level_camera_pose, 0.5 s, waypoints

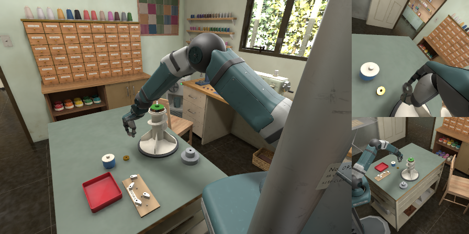R -218 486 747, 0 100 0, -72 0 69, 16, tips 15 25 124, 15 69 125, 6 44 68. Base. Camera 635, 1 46 89, 100 -2 0
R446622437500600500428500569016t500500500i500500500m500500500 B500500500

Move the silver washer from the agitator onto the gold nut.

R438644430500600500424501565001t500506499i501494499m500500499
